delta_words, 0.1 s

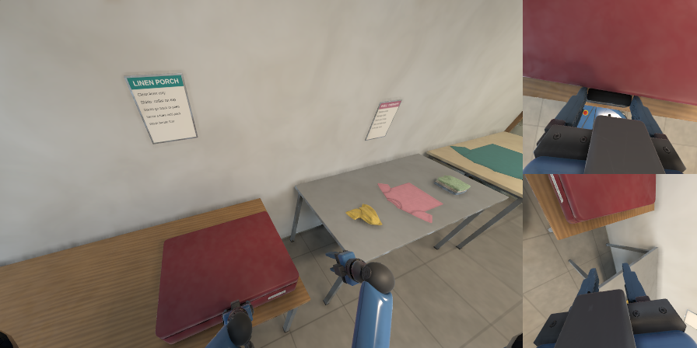R 282 701 332, -18 80 57, -24 -60 76, 45. L -99 871 219, -15 89 42, 94 0 34, 80. Base. Head 0 38. Camera 1016, 0 61 79, 100 0 0

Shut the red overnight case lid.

R away 1 L left 1 down 9 tipnear 1 close 5 B500500500 E499500
